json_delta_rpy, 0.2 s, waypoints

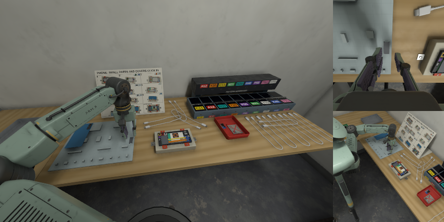R 657 115 68, -6 0 -100, 0 -100 0, 30. Base. Camera 241 -12 518, 78 -11 -62, -14 -99 0

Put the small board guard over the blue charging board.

{"arm": {"position": {"x": 1.6, "y": 5.8, "z": -15.5}, "rotation": {"roll": 0.9, "pitch": -0.5, "yaw": 0.0}}, "base": {"forward": 0.0, "left": -0.2, "turn_left": 0.0}}
